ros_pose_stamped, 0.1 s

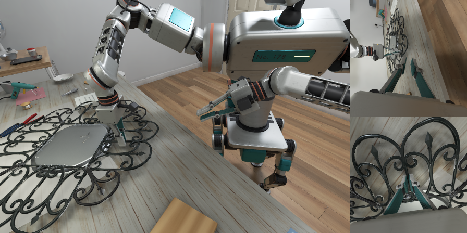R 519 -595 29, 0 0 -100, 99 12 0, 6. L 438 -290 119, 4 -87 -50, 0 50 -87, 17. Camera 962 -273 479, -80 -19 -57, -19 98 -6
right_pose: {position: {x: 0.5193, y: -0.5948, z: 0.0290}, orientation: {x: -0.664, y: -0.748, z: -0.002, w: 0.001}}
right_gripper: {position: 0.0060}
left_pose: {position: {x: 0.4381, y: -0.2904, z: 0.1192}, orientation: {x: -0.010, y: 0.865, z: -0.502, w: 0.017}}
left_gripper: {position: 0.0167}

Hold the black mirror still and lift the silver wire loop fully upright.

right_pose: {position: {x: 0.5194, y: -0.5951, z: 0.0290}, orientation: {x: -0.664, y: -0.747, z: -0.002, w: 0.001}}
right_gripper: {position: 0.0462}
left_pose: {position: {x: 0.4381, y: -0.2905, z: 0.1192}, orientation: {x: -0.010, y: 0.865, z: -0.502, w: 0.017}}
